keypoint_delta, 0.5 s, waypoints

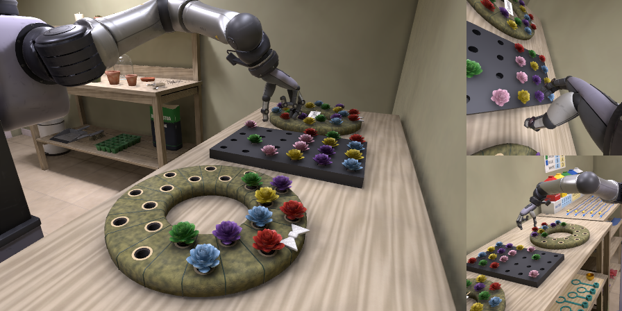R 110 167 638, 1 100 0, 95 -1 32, 59, tips 13 3 105, 20 75 105, 6 75 105, -8 34 55. Base. Camera 1177, 0 39 92, 100 -1 0

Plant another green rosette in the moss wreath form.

R456577641510500473487500531t500500500i500500500r500500499 B500500500
